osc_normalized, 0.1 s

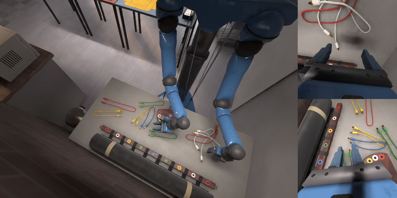R 550 -65 154, 22 -67 -71, -95 -32 0, 27. L 541 368 127, 0 0 -100, 0 100 0, 94. Base. Camera 772 5 1080, -38 -20 -90, -43 90 -1

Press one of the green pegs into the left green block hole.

[0.000, 0.000, -0.056, 0.000, 0.000, 0.000, 0.42, 0.000, 0.000, -0.054, 0.000, 0.000, 0.000, -1.00, 0.000, 0.000, 0.000]
